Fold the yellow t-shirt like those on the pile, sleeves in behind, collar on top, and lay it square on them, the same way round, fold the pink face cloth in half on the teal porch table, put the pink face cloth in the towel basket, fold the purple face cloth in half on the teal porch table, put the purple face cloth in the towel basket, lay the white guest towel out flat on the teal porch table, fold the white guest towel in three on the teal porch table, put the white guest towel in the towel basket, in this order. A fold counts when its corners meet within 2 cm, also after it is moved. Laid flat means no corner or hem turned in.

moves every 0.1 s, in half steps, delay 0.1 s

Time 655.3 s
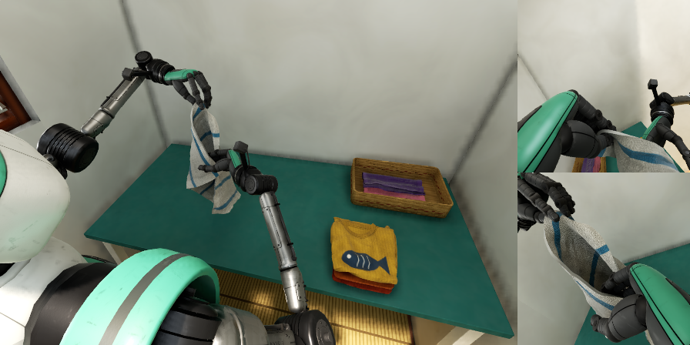C538 R463610402405524521522500598024t515527624i521566625m504567625r487567622l472568609e522636293 L463575423551577461425562524000t515460625i525451625m503452626r488453622l473451610e388580380

hold
hold
hold
hold
hold
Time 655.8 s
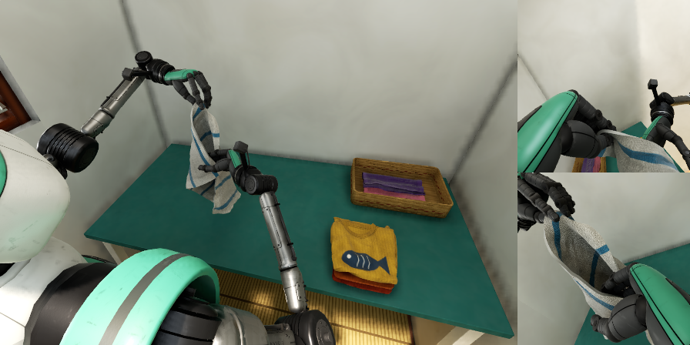C538 R463610402405524521522500598024t515527624i521566625m504567625r487567622l472568609e522636293 L463575423551577461425562524000t515460625i525451625m503452626r488453622l473451610e388580380

hold
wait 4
R500500498
R500502498
R502504498
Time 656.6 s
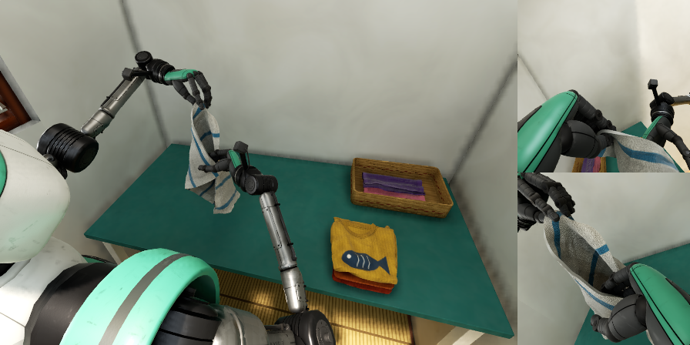C538 R463611402405525521522500598024t515527624i521566625m504567625r487567622l472568609e522636293 L463575423551577461425562524000t515460625i525451625m503452626r488453622l473451610e388580380

R504506498
R504508496500502500500
R504508496
R504508496
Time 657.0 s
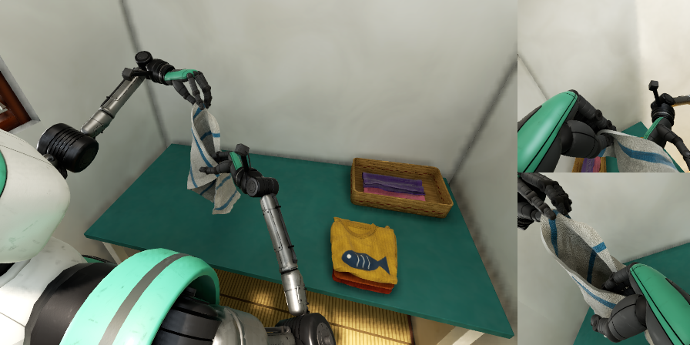C538 R464612402406524522523500597024t515527624i521566625m504567625r487567622l472568609e522636291 L463575423551577461425562524000t515460625i525451625m503452626r488453622l473451610e388580380

R504508498
R502508498
R502506498
R502504498
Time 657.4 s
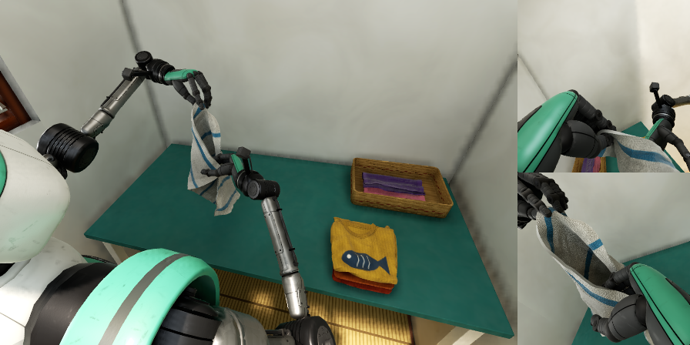C538 R465614401406525522523500597024t515527624i521566625m504567625r487567622l472568609e522636290 L463575423551577461425562524000t515460625i525451625m503452626r488453622l473451610e388580380

R502504498
hold
hold
hold
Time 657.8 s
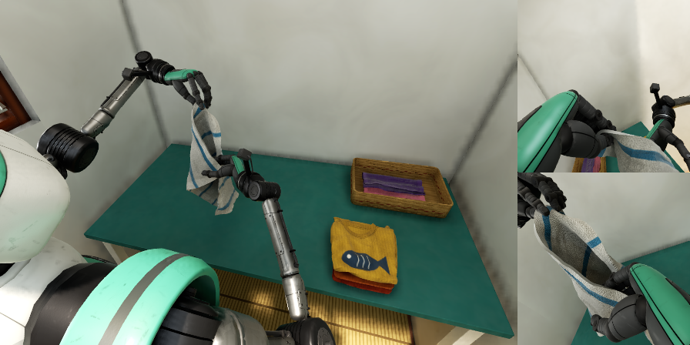C538 R465615401406525522523500597024t515527624i521566625m504567625r487567622l472568609e522636290 L463575422551577461425562524000t515460625i525451625m503452626r488453622l473451610e388580380

hold
hold
hold
hold
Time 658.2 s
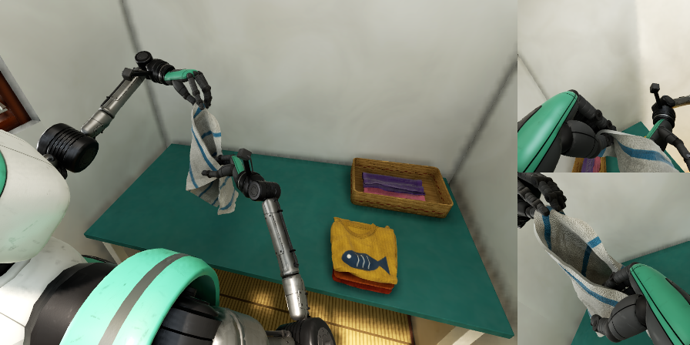C538 R465615401406525522523500597024t515527624i521566625m504567625r487567622l472568609e522636290 L463575423551577461425562524000t515460625i525451625m503452626r488453622l473451610e388580380

hold
hold
hold
hold
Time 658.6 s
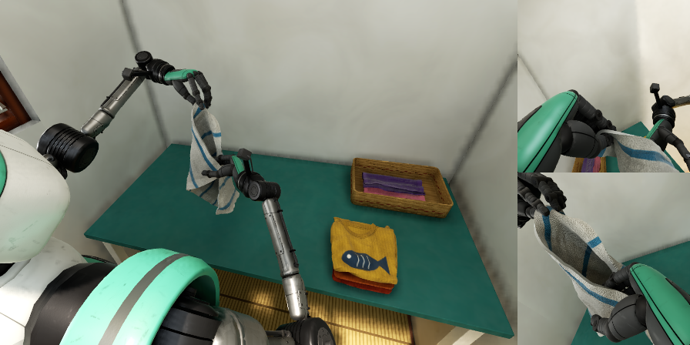C538 R465614401406525522523500597024t515527624i521566625m504567625r487567622l472568609e522636290 L463575423551577461425562524000t515460625i525451625m503452626r488453622l473451610e388580380

hold
hold
hold
hold
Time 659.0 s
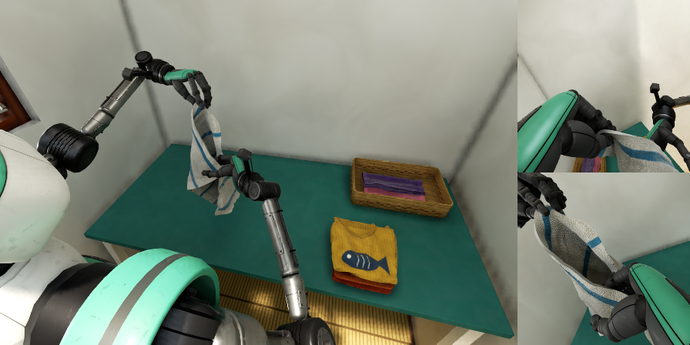C538 R465614401406525522523500597024t515527624i521566625m504567625r487567622l472568609e522636290 L463575423551577461425562524000t515460625i525451625m503452626r488453622l473451610e388580380

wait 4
R502500498
R504502496
R506502497
R508502497
